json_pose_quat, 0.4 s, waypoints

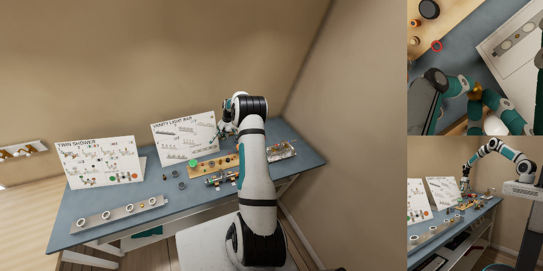R 675 -188 130, -3 8 -100, 100 -4 -3, 14, tips 0 -15 145, 101 -33 139, 9 12 146, -9 12 146, -100 -33 140. Base. Camera 21 160 911, 66 -21 -72, -30 -95 0
{"arm": {"position": [0.675, -0.188, 0.130], "rotation": [0.038, -0.721, -0.692, -0.015], "gripper": 0.014, "thumb": [0.000, -0.015, 0.145], "index": [0.101, -0.033, 0.139], "middle": [0.009, 0.012, 0.146], "ring": [-0.009, 0.012, 0.146], "little": [-0.100, -0.033, 0.140]}, "base": [0.000, 0.000, 0.000]}

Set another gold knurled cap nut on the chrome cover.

{"arm": {"position": [0.632, -0.055, 0.133], "rotation": [0.047, -0.576, -0.816, -0.007], "gripper": 0.000, "thumb": [0.000, -0.006, 0.141], "index": [0.101, -0.033, 0.140], "middle": [0.004, 0.006, 0.142], "ring": [-0.005, 0.007, 0.142], "little": [-0.100, -0.032, 0.140]}}
